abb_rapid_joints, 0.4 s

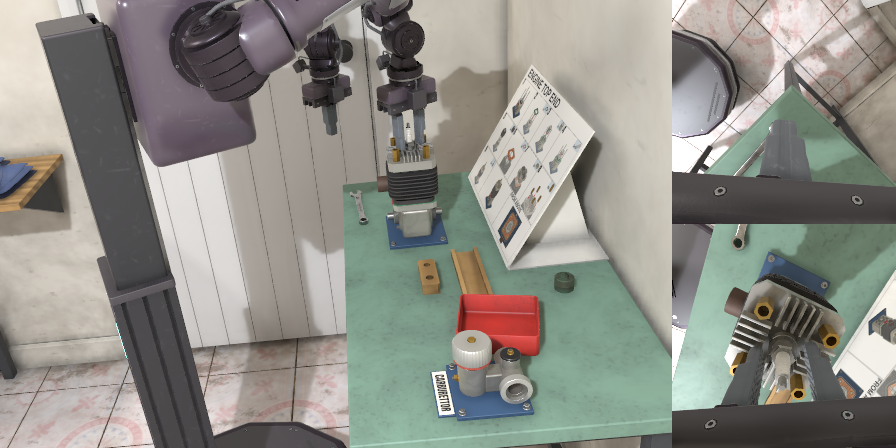R joints 111 5 -120 91 -62 20 80, 470 11 208, 0 0 -100, 99 10 0, 35. L joints 107 63 -126 109 -68 0 -122, 427 321 151, 0 0 -100, 97 25 0, 0. Torso joints 811. Base. Camera -166 -1191 755, 31 83 -47, 91 -41 -11
T_ROB_R: MoveAbsJ [110.7,5.0,-119.6,90.8,-62.2,20.1,79.5], vmax, fine, tool0;
T_ROB_R: g_MoveTo 35.4;
T_ROB_L: MoveAbsJ [107.0,63.3,-125.9,109.2,-68.0,0.3,-121.8], vmax, fine, tool0;
T_ROB_L: g_MoveTo 0.0;
Set_torso [810.5];
Set_base [0.0,0.0,0.0];

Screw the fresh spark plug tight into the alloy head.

T_ROB_R: MoveAbsJ [115.3,6.9,-116.3,92.6,-66.0,23.9,79.2], vmax, fine, tool0;
T_ROB_L: MoveAbsJ [107.0,63.4,-125.9,109.3,-68.0,0.3,-121.7], vmax, fine, tool0;
T_ROB_L: g_MoveTo 0.4;
Set_base [0.0,0.1,0.0];
